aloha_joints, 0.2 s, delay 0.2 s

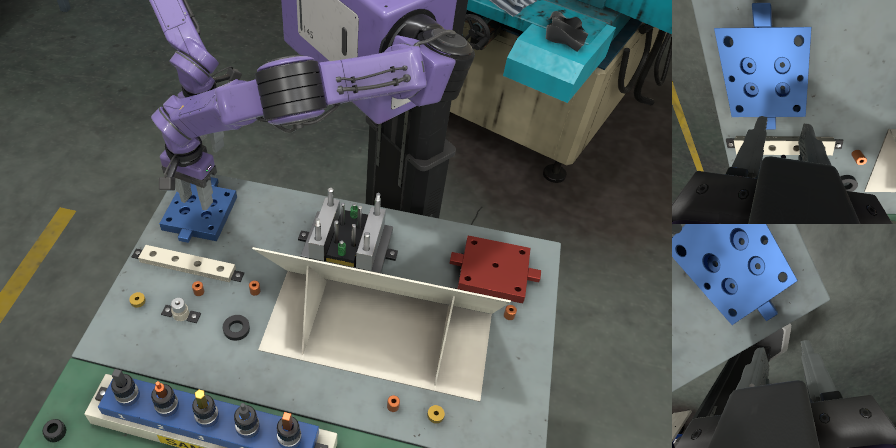R joints 117 39 40 132 -79 -61 84, 340 -154 934, 0 0 -100, 32 -95 0, 40. L joints 108 2 50 92 -52 -61 -58, 442 -22 928, -1 0 -100, -49 87 0, 40. Torso joints 847. Base. Camera 757 919 1975, -37 -53 -77, -82 58 0
[1.881, 0.036, 0.874, 1.607, -0.911, -1.068, -1.010, 0.42, 2.040, 0.676, 0.692, 2.306, -1.377, -1.071, 1.464, 0.43, 0.847, 0.000, 0.000, 0.000]

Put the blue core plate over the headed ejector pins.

[1.749, -0.010, 0.810, 1.376, -0.891, -1.030, -0.986, 0.42, 1.882, 0.560, 0.755, 2.154, -1.428, -1.039, 1.141, 0.43, 0.847, 0.000, 0.000, 0.000]
